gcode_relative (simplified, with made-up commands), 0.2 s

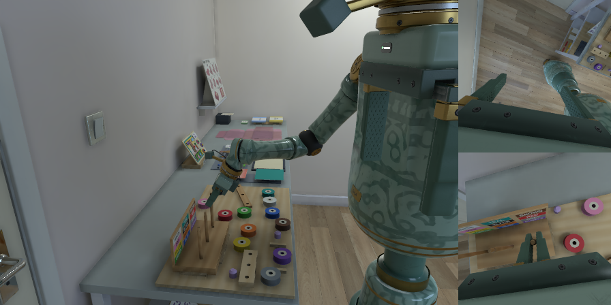R 528 -221 129, 52 -8 -85, -14 -99 0, 9. L 292 449 500, 0 0 -100, 0 -100 0, 110. Base. Camera 441 725 611, 2 -95 -31, -100 -1 -3

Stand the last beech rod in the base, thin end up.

T1 G91 G1 X-0.7 Y-0.1 Z-3.5 A0.5 B-0.5 C0.5 S0.0
